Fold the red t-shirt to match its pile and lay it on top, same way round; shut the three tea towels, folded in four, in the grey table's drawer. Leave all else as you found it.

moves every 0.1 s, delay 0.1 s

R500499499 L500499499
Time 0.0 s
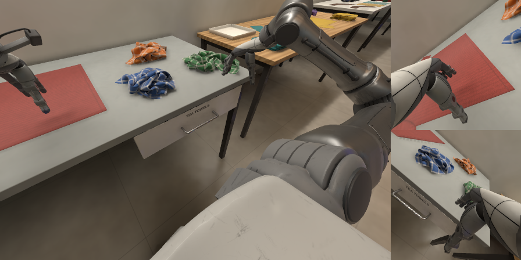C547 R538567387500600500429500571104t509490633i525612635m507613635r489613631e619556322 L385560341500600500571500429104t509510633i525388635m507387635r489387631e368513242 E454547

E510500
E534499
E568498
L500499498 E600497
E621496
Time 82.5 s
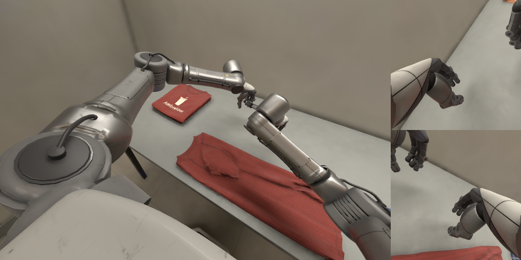C549 R557625372500600500573500569039t514523634i525579636m507578636r489580632e589601286 L533625416500600500415500447032t515474634i525425635m506425635r489425631e437556358 E523549

R501499499 E409500
E443500
hold
hold
hold
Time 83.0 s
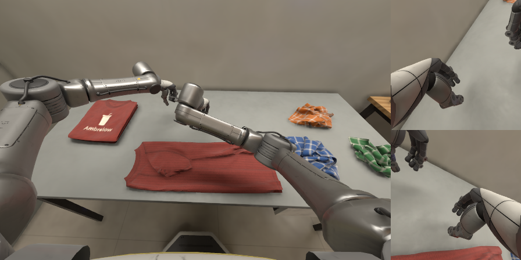C549 R497625385500600500540500592039t514523634i525579636m507578636r489580632e560601318 L458625416500600500442500418032t515474634i525425635m506425635r489425631e393556325 E500549

hold
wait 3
B499501496
B497504488
B495508477
B492511467
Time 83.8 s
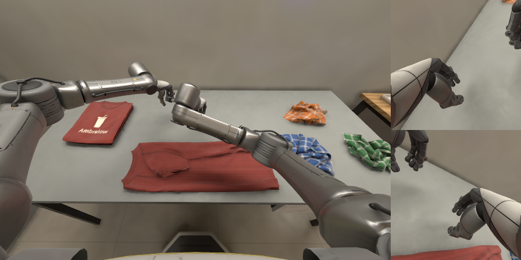C549 R496625385500600500540500592039t514523634i525579636m507578636r489580632e560601318 L457625416500600500443500418032t515474634i525425635m506425635r489425631e392556324 E500549

B490514458
B488517449
B487520440
B485522434
B484524428
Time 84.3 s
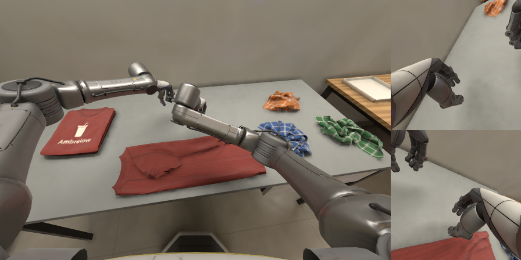C549 R496625385500600500540500592039t514523634i525579636m507578636r489580632e561601316 L457625416500600500443500418032t515474634i525425635m506425635r489425631e394556326 E500549

B483525423
B482526419
B482527418
B482528418
B482528419
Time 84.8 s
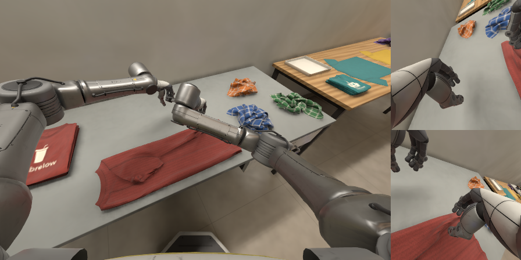C549 R496625385500600500540500592039t514523634i525579636m507578636r489580632e561601315 L457625416500600500443500418032t515474634i525425635m506425635r489425631e394556327 E500549

B483526422
B484525425
B485523431
B485521437
B487518444
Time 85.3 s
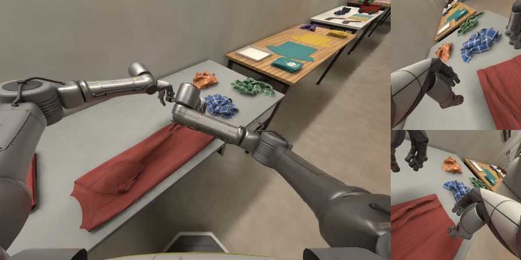C549 R496625385500600500540500592039t514523634i525579636m507578636r489580632e561601316 L457625416500600499443500418032t515474634i525425635m506425635r489425631e394556326 E500549

B489515452
B491512462
B493509472
B496506482
hold
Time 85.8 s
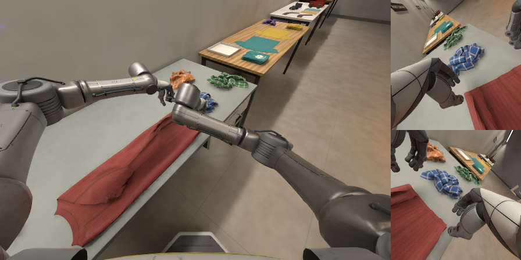C549 R496625385500600500540500592039t514523634i525579636m507578636r489580632e560601318 L457625416500600500443500418032t515474634i525425635m506425635r489425631e393556325 E500549

hold
hold
hold
hold
R500506499500501500500t500499500i500501500m500501500 L500505498t500501500i500499500m500499500r500499500
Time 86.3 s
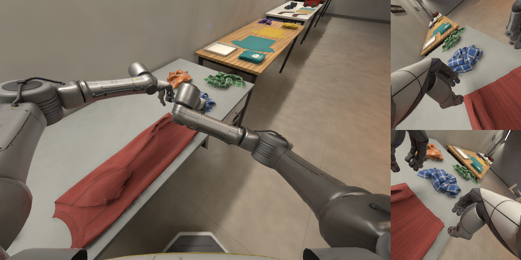C549 R496625385500600500540500592039t514523634i525579636m507578636r489580632e560601318 L457625416500600500443500418032t515474634i525425635m506425635r489425631e392556325 E500549

R499514500500502500500 L499514499t499504500i500496500m500496500r500496500
R498523501500503500500 L498524500500501500500m500496500r500496500
R497530501501503501500 L497530500
R497533501501504501500 L497533499
R496531501501504500500 L496531500501501500500
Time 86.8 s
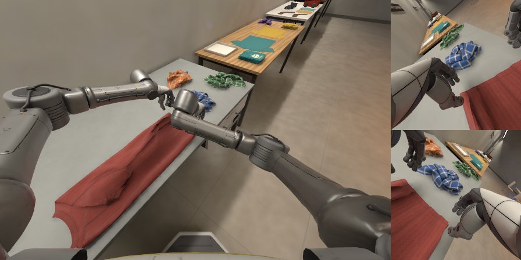C549 R495637385500600500543500590041t514522634i525579636m507579636r489580632e557605315 L456636417500600499442500418040t514477634i525421635m506421635r489421631e394563324 E500549

R497526500500503500500e493505496 L497526499
R498519499500502500500 L498519499
R500508500 L500508499
R501502499
L501499498
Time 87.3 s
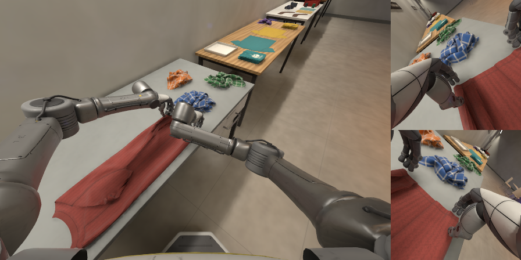C549 R494647386500600500547500588041t514522634i525579636m507579636r489580632e555607313 L454647417500600500442500419040t514477634i525421635m506421635r489421631e396569324 E500549

hold
hold
hold
L502498498
L503498498
hold
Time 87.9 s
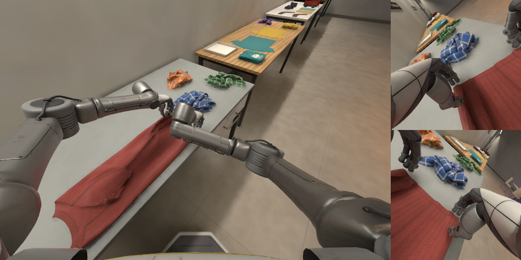C549 R494647386500600500547500588041t514522634i525579636m507579636r489580632e555607313 L454647417500600500442500419040t514477634i525421635m506421635r489421631e396569324 E500549

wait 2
R501500499 L501500498
R501503499 L501504499
R501505499 L501508499
R502506499 L501511500
R503506500 L501509500
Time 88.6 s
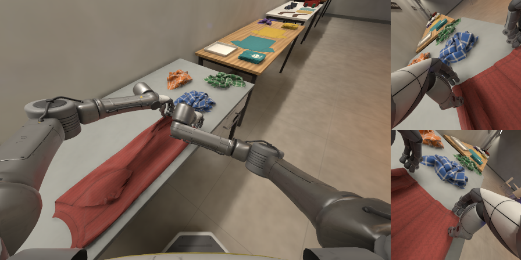C549 R494649386500600500547500588041t514522634i525579636m507579636r489580632e555608313 L455650417500600500441500419040t514477634i525421635m506421635r489421631e398571324 E500549

R503506500 L502507500
R502504499 L501506500
R502503499 L501505499
hold
hold
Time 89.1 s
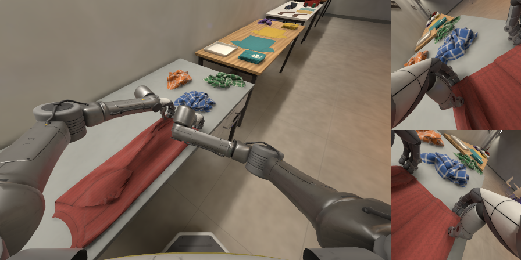C549 R494651386500600500547500588041t514522634i525579636m507579636r489580632e555609312 L455653418500600500442500419041t514478634i525421635m506421635r489421631e400573325 E500549

hold
R501500499
Lt500499499
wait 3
Rt500502500i500498500m500497500r500498500 Li500501500m500501500r500501500
R500500498t501506500i500494500m500494500r500495500 L500500498t501496500i500504500m500504500r500505500
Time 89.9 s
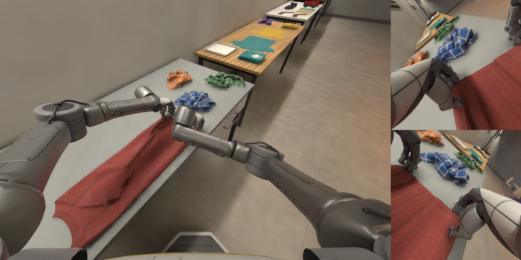C549 R495652387500600500547500588040t514523634i525579636m507579636r489579632e555609312 L455653418500600500442500419041t514478634i525421635m506421635r489421631e400573325 E500549

R499500497501500501500r500495500 L499499497m500504500
R499500497t501505500i500494500m500494500r500495500 L499500496i500504500m500504500r500505500
R500500497t501504500i500494500m500494500r500495500 L499500496t500497500i500504500m500504500r500505500
R500500497t501504500i500494500m500494500r500495500 L499500496t500497500i500504500m500504500r500505500
R499500496t501504500i500494500m500494500r500494500 L499501496i500504500m500504500r500505500
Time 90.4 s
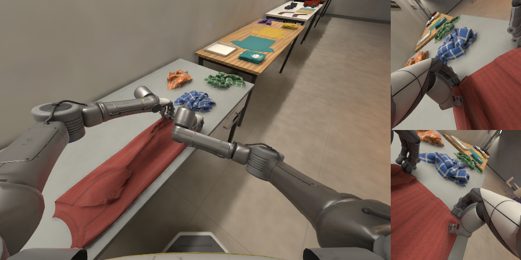C549 R494652385499600501547500588022t515530634i525569636m507569636r489570632e555610311 L454653417500600500442500419030t515474634i525428635m506428635r489429631e398573324 E500549

R499500496t501504500i500494500m500494500r500494500 L499501496t500497500i500504500m500504500r500505500
R499500497t501505500i500494500m500494500r500494500 L499501495t500497501i500504500m500504500r500505500
R500500497t501505500i500494499m500494499r500494500 Li500505500m500505500r500505500
R500501497t501505500i500493499m500493499r500494500 L500502496t500497500i500505500m500505500r500505500
R500501497t501505500i500494500m499494499r500494500 L499502495t501496500i500505500m500505500r500505500
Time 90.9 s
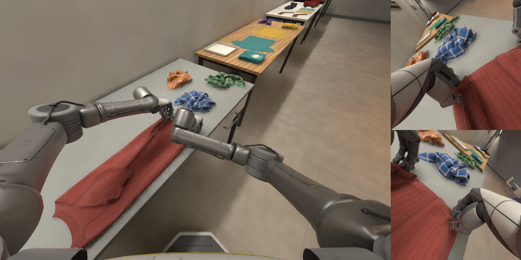C549 R493653384499600501547500588009t516536635i525561635m507561636r489562632e555611311 L454653416500600500442500419020t515470634i525434635m506434635r489436631e397573324 E500549

R499501497t501506500m499494500r500494500 L499502495t501496500i500505500m500505500r500505500
R499501496t501507499i500494499m500494499r500494500 L499503496t501496501i500505500m500505500r500505500
Rt501506499i500493498m500493499r500494499 L499502496t501496501i500506500m500506500r500505500
R500501498t501510497i499495498m500496498 L499503496t501495500i500506499m500506499r500505500
R500502498t502520493i497490496m499493496r500498500 L499503496t501493500i500507499m500507499r500505500
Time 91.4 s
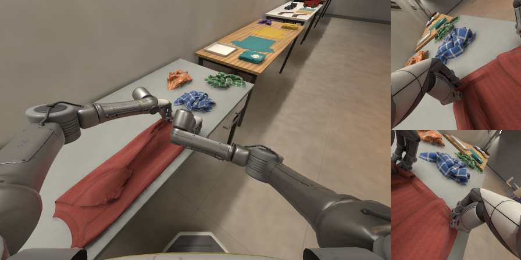C549 R492653383500600501547500588002t516537635i526555636m507556637r489552631e554611311 L453653415500600500441500419008t516465635i525441636m507440636r489445632e396573323 E500549

Rt504530489i496486494m499491495 Lt501497499i499507499m500503499
Rt504530488i496484494m499490495 L500502497i499507499
Rt504530488 Lt501489497i498505498m499505498
Rt504530488 Lt503478494i497509496m499508497
Rt504531488m499489495 Lt504470490i496513494m499510496
